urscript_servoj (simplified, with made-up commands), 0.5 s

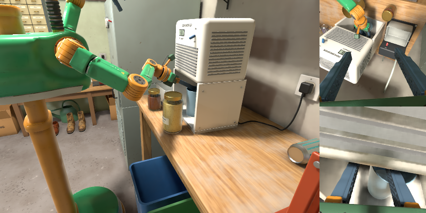R joints 53 28 -60 95 2 -75 -116, 568 -155 146, 86 -17 -48, -16 -98 7, 45. L joints 158 16 -103 40 142 -111 47, 333 75 511, 34 -40 -85, 0 91 -42, 80. Torso joints 741. Camera 35 -817 418, 44 80 -41, 88 -48 0
right: servoj([0.9291, 0.4915, -1.0505, 1.6580, 0.0339, -1.3175, -2.0277])
right: rq_move(112)
left: servoj([2.7568, 0.2852, -1.7978, 0.6955, 2.4742, -1.9375, 0.8178])
left: rq_move(0)
set_torso([0.741])

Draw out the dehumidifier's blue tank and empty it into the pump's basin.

right: servoj([0.9338, 0.4749, -1.0550, 1.5792, 0.0283, -1.2499, -2.0270])
left: servoj([2.7562, 0.2850, -1.7977, 0.6946, 2.4745, -1.9381, 0.8173])
